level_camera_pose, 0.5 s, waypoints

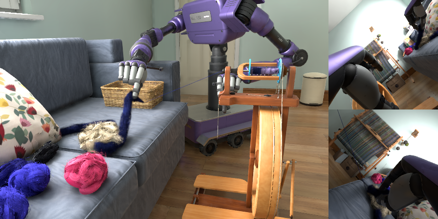R -153 272 1132, -14 80 -59, 7 -58 -81, 0, tips 22 65 217, 29 100 219, 11 79 110, -18 76 98, -39 73 89. L 316 370 1310, -24 68 -70, 33 73 60, 93, tips 26 0 218, 26 -162 220, 11 -77 130, -18 -70 116, -37 -68 105. Camera 885, -1 29 96, 100 4 0
R462568533486580441507442419000t500500500i500500500m500500500r500500500l500500500 L579592577476568430533573560093t500500500i500500500m500500500r500500500l500500500

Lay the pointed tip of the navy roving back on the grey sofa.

R462568533486580442507442419000t505513496i502487495r499500500l501499501 L557585573480573435519568571063t500479500i500522500l501500500
